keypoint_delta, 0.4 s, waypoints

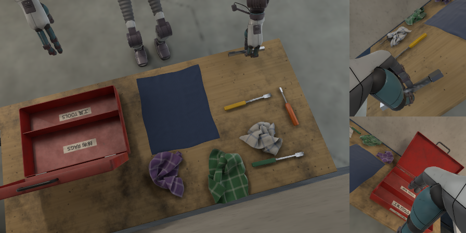R -497 848 596, 0 100 0, 31 0 -95, 119, tips 21 -14 152, 30 130 154, 6 130 155. L 320 1150 695, 0 100 -1, -16 1 99, 13, tips 22 -42 153, 30 -75 154, 5 -76 154. Base. Camera 2020, -3 96 29, 100 4 0

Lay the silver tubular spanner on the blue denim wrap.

R500500500500500499500500499 L423498463503500488499500513t502481494i499513495m500506497 B500500500
